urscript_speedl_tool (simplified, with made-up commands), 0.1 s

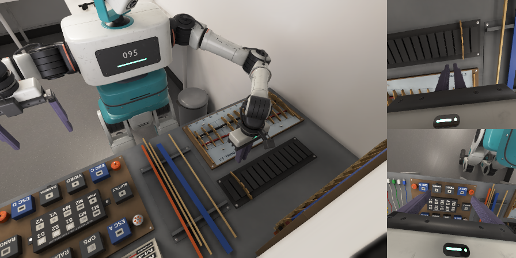R -425 483 374, 0 100 0, 88 0 47, 128. L 180 673 422, 0 100 1, -86 0 -51, 13. Base. Camera 1535, 1 77 64, 100 -1 0

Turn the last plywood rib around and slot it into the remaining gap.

right: speedl(in_tool([0.000, 0.000, 0.000, 0.00, 0.00, 0.00]), a=5)
right: rq_move(0)
left: speedl(in_tool([0.165, 0.126, 0.012, 0.00, 0.00, 0.00]), a=5)
left: rq_move(228)
set_base([0.000, 0.000, 0.00])
